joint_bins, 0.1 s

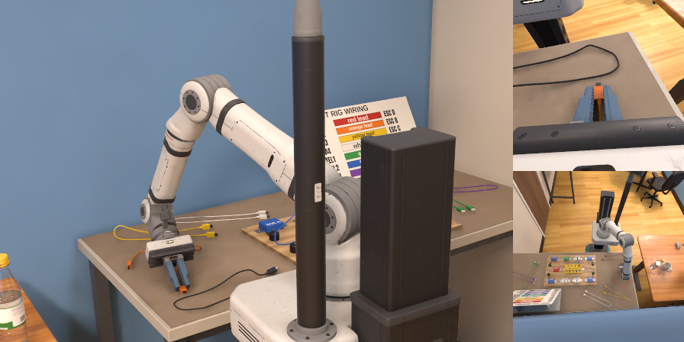R joints -22 57 96 22 82 12, 393 222 837, -83 7 -55, 8 100 0, 14. Torso joints 514. Base. Camera -1044 737 1576, 85 -43 -29, -46 -89 -3

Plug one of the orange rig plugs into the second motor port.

129 124 130 128 129 127 0 128 128 128 128
